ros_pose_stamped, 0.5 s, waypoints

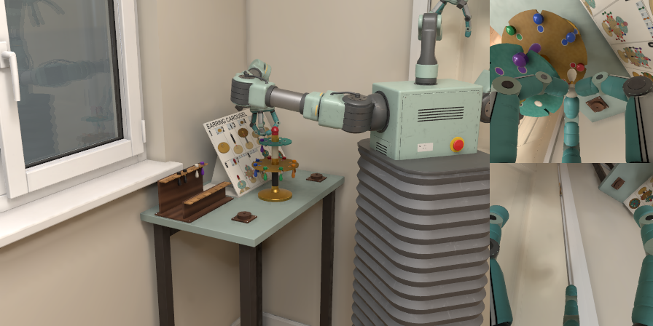R 206 -161 616, 42 0 -91, 65 70 30, 142, tips 0 -82 147, 71 41 147, -71 41 147. L 495 366 216, -17 -4 -98, 82 55 -17, 10, tips 0 13 132, 11 -6 132, -11 -6 132. Base. Camera -1546 959 729, 93 -24 -28, -25 -97 -2
right_pose: {position: {x: 0.2061, y: -0.1607, z: 0.6155}, orientation: {x: 0.380, y: 0.900, z: 0.083, w: 0.198}}
right_gripper: {position: 0.1421}
right_thumb: {thumb_x: 0.0000, thumb_y: -0.0818, thumb_z: 0.1467}
right_index: {index_x: 0.0707, index_y: 0.0408, index_z: 0.1467}
right_middle: {middle_x: -0.0707, middle_y: 0.0408, middle_z: 0.1467}
left_pose: {position: {x: 0.4950, y: 0.3658, z: 0.2158}, orientation: {x: -0.473, y: -0.877, z: 0.059, w: 0.066}}
left_gripper: {position: 0.0099}
left_thumb: {thumb_x: 0.0000, thumb_y: 0.0135, thumb_z: 0.1316}
left_index: {index_x: 0.0111, index_y: -0.0061, index_z: 0.1317}
left_middle: {middle_x: -0.0112, middle_y: -0.0061, middle_z: 0.1317}
base: {forward: 0.0000, left: 0.0000, turn_left: 0.000}

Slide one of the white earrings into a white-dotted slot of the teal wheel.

right_pose: {position: {x: 0.2060, y: -0.1597, z: 0.6157}, orientation: {x: 0.380, y: 0.900, z: 0.083, w: 0.198}}
left_pose: {position: {x: 0.4924, y: 0.3648, z: 0.2159}, orientation: {x: -0.473, y: -0.877, z: 0.060, w: 0.064}}
left_gripper: {position: 0.0000}
left_thumb: {thumb_x: 0.0000, thumb_y: 0.0086, thumb_z: 0.1288}
left_index: {index_x: 0.0034, index_y: -0.0021, index_z: 0.1267}
left_middle: {middle_x: -0.0038, middle_y: -0.0021, middle_z: 0.1269}
